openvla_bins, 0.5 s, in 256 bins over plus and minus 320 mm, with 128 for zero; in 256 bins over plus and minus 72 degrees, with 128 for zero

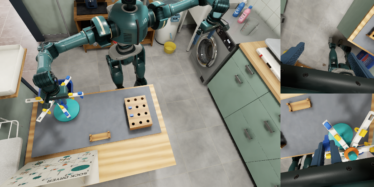R -417 47 799, -8 50 86, -97 17 -19, 15. L 380 -332 915, -7 49 87, -87 40 -29, 110. Base. Camera 1070, 7 -49 -87

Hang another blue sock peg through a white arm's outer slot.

80 143 116 125 154 168 0 128 128 128 128 128 128 255 128 128 128
